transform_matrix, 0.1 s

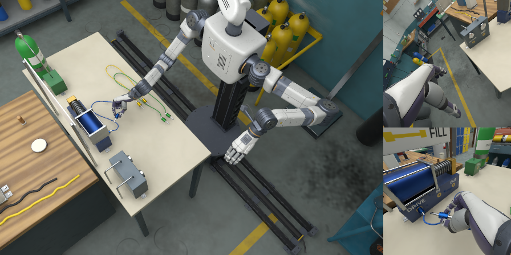R 651 -193 89, 57 30 -77, 47 -88 -1, 5, tips 15 33 124, 16 60 125, 7 45 62, -10 43 56, -22 42 51. L 399 421 318, 0 0 -100, -100 0 0, 96, tips 15 12 123, 21 -106 124, 4 -106 125, -13 -107 122, -28 -104 102. Base. Camera 969 652 1567, -35 -32 -88, -75 65 6
right matrix: 0.678 0.467 0.567 0.651 0.354 -0.884 0.305 -0.193 0.644 -0.006 -0.765 0.089; gripper: 0.005; thumb: 0.015 0.033 0.124; index: 0.016 0.060 0.125; middle: 0.007 0.045 0.062; ring: -0.010 0.043 0.056; little: -0.022 0.042 0.051
left matrix: 0.002 -1.000 0.001 0.399 -1.000 -0.002 -0.002 0.421 0.002 -0.001 -1.000 0.318; gripper: 0.096; thumb: 0.015 0.012 0.123; index: 0.021 -0.106 0.124; middle: 0.004 -0.106 0.125; ring: -0.013 -0.107 0.122; little: -0.028 -0.104 0.102
base: 0.000 0.000 0.000

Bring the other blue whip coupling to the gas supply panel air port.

right matrix: 0.679 0.467 0.566 0.652 0.353 -0.884 0.305 -0.194 0.643 -0.007 -0.766 0.088; gripper: 0.000; thumb: 0.016 0.046 0.120; index: 0.018 0.048 0.121; little: -0.022 0.041 0.051
left matrix: 0.001 -1.000 -0.001 0.400 -1.000 -0.001 -0.001 0.419 0.001 0.001 -1.000 0.318
base: 0.000 0.061 0.000
